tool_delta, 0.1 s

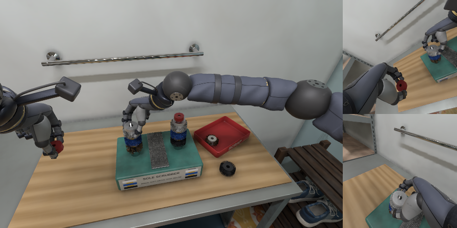R -124 383 434, -36 90 -24, -56 0 83, 48, tips 15 15 124, 23 78 125, 6 79 125, -10 40 64, -21 39 58. L -252 293 275, 0 100 0, 35 0 -94, 25, tips 15 -26 124, 24 -66 125, 6 -66 125, -10 -43 56, -22 -42 51. Base. Camera 576, 0 60 80, 100 0 0

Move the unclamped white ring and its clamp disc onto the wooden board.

R504500492500500500485t501515498i500492499m501492498r500500497l501501497 L500500500500500500485t502487497i499507499m500507498r500500500l500500500 B500500500
